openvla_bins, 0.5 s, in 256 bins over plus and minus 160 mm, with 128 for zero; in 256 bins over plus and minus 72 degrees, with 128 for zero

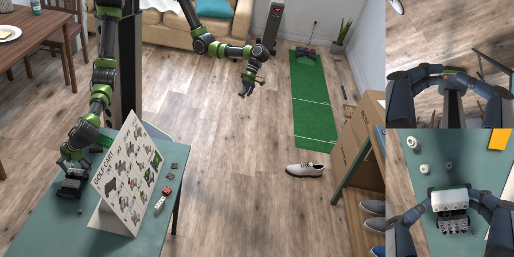R -489 181 1411, -8 77 63, 99 12 -2, 64, tips 0 -40 140, 12 41 143, -12 41 143. L 271 -166 1761, -10 76 64, -57 49 -66, 20, tips 0 19 129, 12 -18 131, -12 -18 131. Base. Camera 1142, 10 -76 -64

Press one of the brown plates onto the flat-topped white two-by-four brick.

130 110 113 128 128 128 138 128 127 129 128 130 128 128 128 127 128 128 128 128 128 128 42 128 128 128 128 128 128 128 128 128 128 128 128
